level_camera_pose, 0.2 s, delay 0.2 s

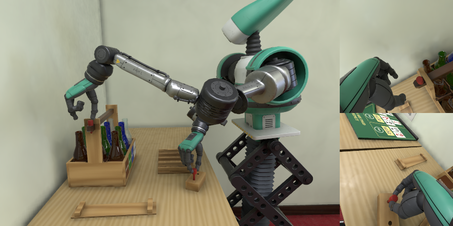R 87 383 767, 10 99 -14, -78 -1 -62, 4, tips 15 33 124, 16 60 125, 6 44 71, -10 40 62, -21 39 56. L -281 162 707, -1 98 19, 100 0 1, 25, tips 15 -19 124, 15 -75 126, 7 -44 73, -10 -40 65, -22 -40 59. Base. Camera 1238, 0 21 98, 100 1 0
R522596442510599486422499438004t500500500i500500500m500500500r500500500l500500500 L430541427499598519600500501025t500500500i500500500m500500500r500500500l500500500 B500500500

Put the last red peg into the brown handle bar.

R512584451509599486417500444000t501511496i502490497m500500496r500501496l500501497 L430540427499598518600500501025i500500499l500500499
